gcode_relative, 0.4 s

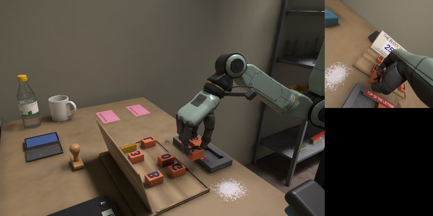R 537 74 82, 1 0 -100, 91 41 1, 24, tips 19 24 149, 21 81 150, 8 52 82, -14 49 73. Camera 700 665 464, -10 -92 -39, -99 10 1

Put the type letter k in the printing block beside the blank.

G91 G1 X-46.7 Y-50.8 Z-4.5 A0.0 B0.0 C0.0 S9.0
M100 (middle) 0.1 0.6 -3.0
M100 (ring) 0.0 1.3 -3.4
